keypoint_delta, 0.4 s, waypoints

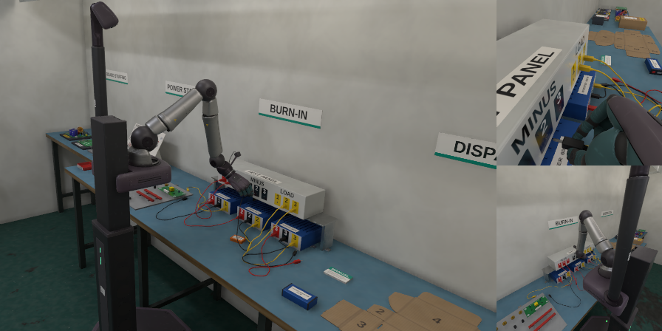R 46 714 1832, 41 84 35, 64 0 -77, 1, tips 15 35 125, 16 57 126, 6 45 64, -10 42 56, -22 41 51. Base. Camera 887, 2 29 96, 100 -5 0

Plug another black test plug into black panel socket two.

R509498509501504491495504497t502519493i503482493m500500500r500500501l500500500 B500500500
